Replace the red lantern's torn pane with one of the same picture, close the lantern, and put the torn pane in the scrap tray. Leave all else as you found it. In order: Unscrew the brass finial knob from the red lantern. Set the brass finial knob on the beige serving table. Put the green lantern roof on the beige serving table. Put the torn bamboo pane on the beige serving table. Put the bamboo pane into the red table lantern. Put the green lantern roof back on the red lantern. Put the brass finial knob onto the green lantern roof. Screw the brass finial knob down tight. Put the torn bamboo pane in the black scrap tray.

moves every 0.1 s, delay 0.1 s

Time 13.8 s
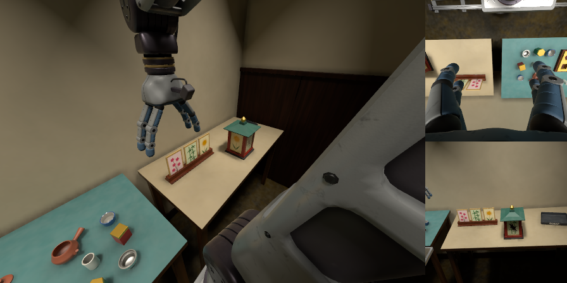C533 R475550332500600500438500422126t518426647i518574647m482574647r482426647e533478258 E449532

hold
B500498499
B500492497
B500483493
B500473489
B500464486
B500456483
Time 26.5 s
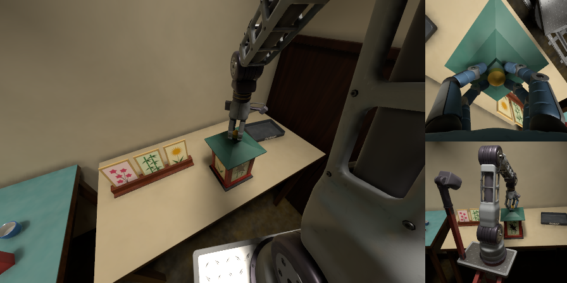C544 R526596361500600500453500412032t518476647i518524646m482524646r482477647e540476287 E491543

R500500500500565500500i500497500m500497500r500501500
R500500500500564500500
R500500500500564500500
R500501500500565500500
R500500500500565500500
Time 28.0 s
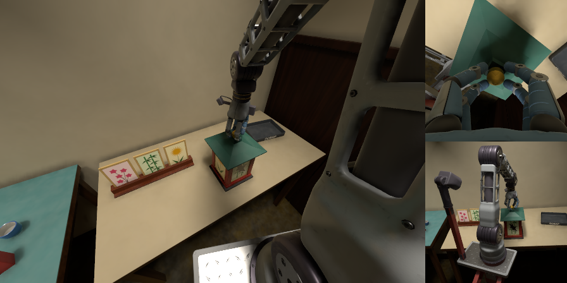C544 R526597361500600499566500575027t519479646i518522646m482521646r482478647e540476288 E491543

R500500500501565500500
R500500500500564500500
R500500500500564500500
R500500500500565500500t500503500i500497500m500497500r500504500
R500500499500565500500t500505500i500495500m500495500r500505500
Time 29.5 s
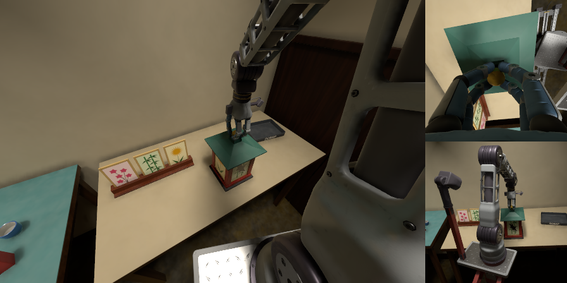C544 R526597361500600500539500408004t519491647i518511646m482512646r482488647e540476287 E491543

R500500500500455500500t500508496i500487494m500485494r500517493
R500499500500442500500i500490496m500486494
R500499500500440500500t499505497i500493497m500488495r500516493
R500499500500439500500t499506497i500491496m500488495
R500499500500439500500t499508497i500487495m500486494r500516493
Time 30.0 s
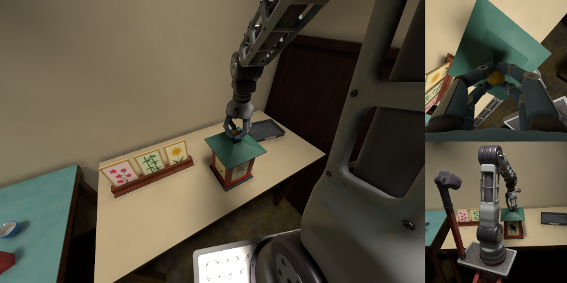C544 R526597361500600499597500475000t519493645i518508645m482509645r482490646e540476287 E491543

R500499500500439500500t499509496i500486494m500484493r500518492
R500499500500439500500t499510495i500485493m500484492
R500499500500439500500i500485493r500518492
R500499500500439500500
R500498500500440500500
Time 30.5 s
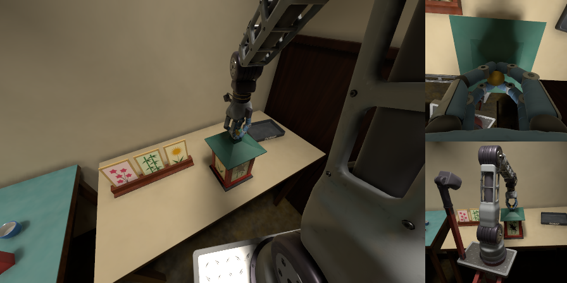C544 R526597361500600499569500572000t520494645i518508645m482507645r482491646e540476287 E491543

R500498500500440500500
R500499500500439501500
R500499500500439501500t499508496i500487494m500486494r500515493
R501498500500439500500t499509496i500485493m500485493r500517492
R501498500500439500500
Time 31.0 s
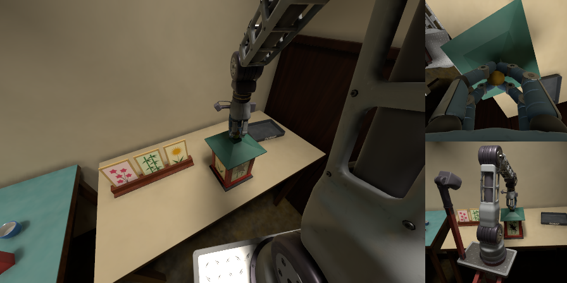C544 R526597361500600500472500596000t520494645i518508645m482507645r482492646e540476287 E491543

R501499500500439500500
R501499500500439500500t498510495m500485492
R501499500500439500500
R501499500500439500500
R501499500500440500500
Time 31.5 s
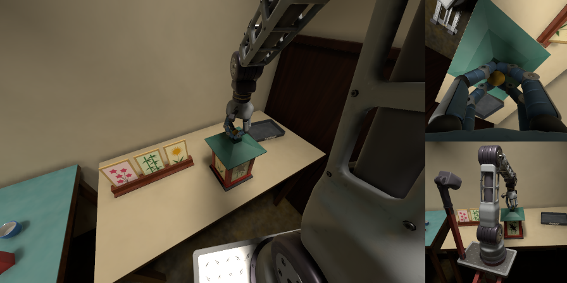C544 R525597361500600500403500523000t520494645i518508645m482507645r482492646e540476287 E491543

R501498500500440500500
R501499500500439500500
R501499500500439499500
R501498500500439499500
R501499500500439500500
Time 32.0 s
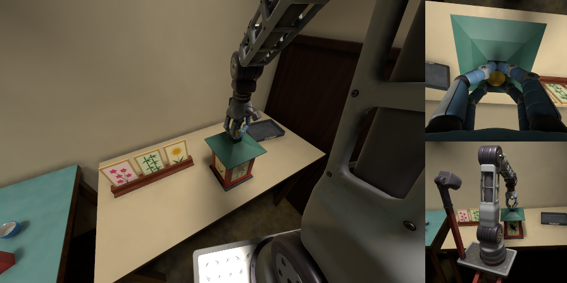C544 R526597361500600500432500427000t520495645i518508645m482507645r482492646e540476287 E491543

R501499501500439500500t499503498i500491496m500491496r500510495
R501498501500444500500t499492500i500504500m500504499r500497499
R501499501500466500500t499485501i500512501m500513501r500487501
R501499501500495500500t499484502i500514502m500514501r500486501
R501499500500528500500t499488501i500513501m500514501r500486501
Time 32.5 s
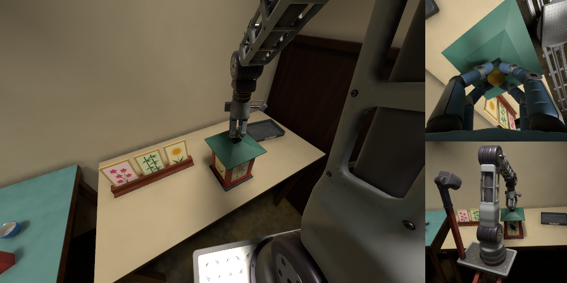C544 R526596361500600499495499400019t519482646i518517646m482516646r482483646e540476287 E491543

R500500500500551500500t499496501i500507501m500509501r500494501
R500500500500562500500i500501500m500502500r500499500
R500500500500564500500t500501500m500499500
R500500500500565500500
R500500500500565500500m500498500
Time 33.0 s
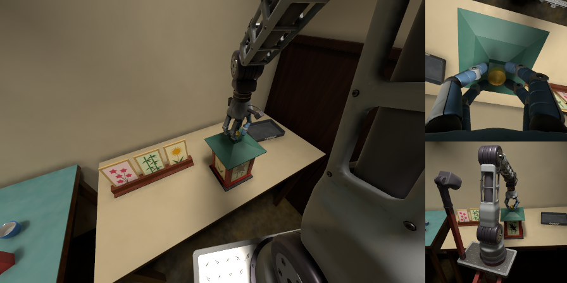C544 R526596361500600500413500450028t518478647i518522647m482523646r482478647e540476287 E491543

R500500500500565500500
R500500499500564500500
R500500500500564500500
R500500500499565500500
R500500500499565500500
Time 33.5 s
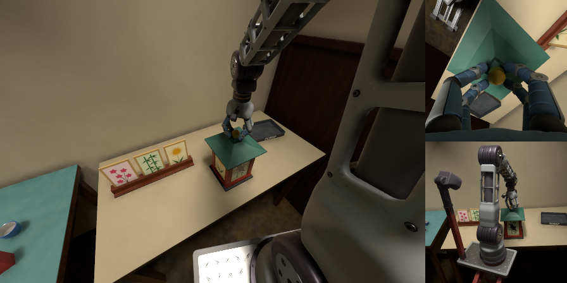C544 R526596361500600500412500547028t518478647i518522647m482522646r482478647e540476287 E491543

R500500500500565500500
R500500500501564500500
R500500500500564500500
R500500500500565500500
R500500500500565500500
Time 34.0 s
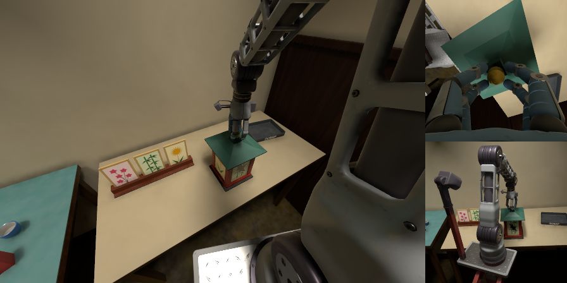C544 R526596361500600499516500599028t518478647i518522647m482521646r482478647e540476287 E491543

R500500500500565500500
R500500500500564500500
R500500500500564500500
R500500500500564500500
R500500500500565500500
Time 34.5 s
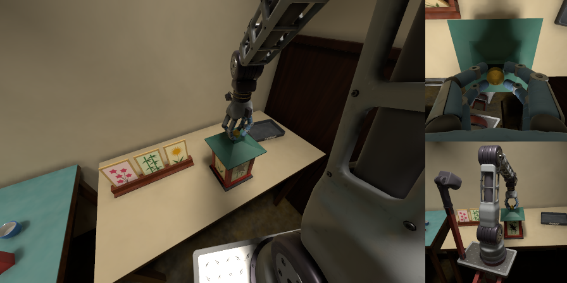C544 R526596361500600500592500540028t518478647i518522647m482521646r482478647e540476287 E491543

R500500500500565500500t500502500i500498500m500499500r500502500
R500500500500565500500t500505500i500495500m500495500r500505500
R500500500500565500500r500505500
R500500500500564500500t500505500i500495500m500495500r500505500
R500500500500560500500t500505500i500495500m500495500r500505500
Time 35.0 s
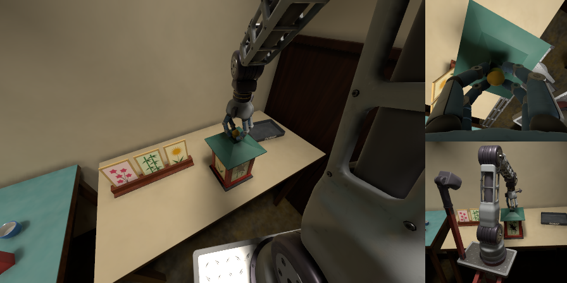C544 R526596361500600500567500426018t518483647i518517647m482517647r482483647e540476287 E491543

R500500500500540500500t500505500i500495500m500495500r500505500
Rt500505500i500495500m500495500r500505500
Rt500505500i500495500m500495500r500505500
Rt500505500i500495500m500500499r500501500
Rt500501499i500499499m500498499r500502499
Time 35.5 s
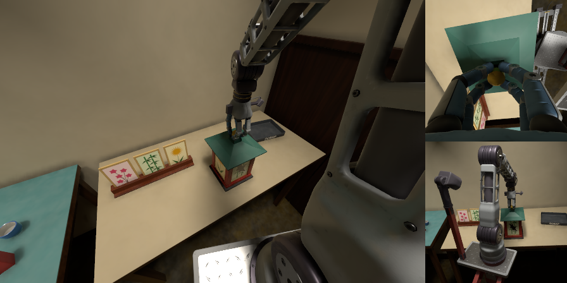C544 R526596361500600500538500407006t518490647i518512647m482513647r482487647e540476287 E491543

R500500500500488500500t500505497i500492496m500491496r500509496
R500500500500465500500t500508496i500487494m500485494r500515494
R500500500500447500500
R500500500500440500500r500515494
R500499500500440500500t500507497i500489495m500487495r500516493
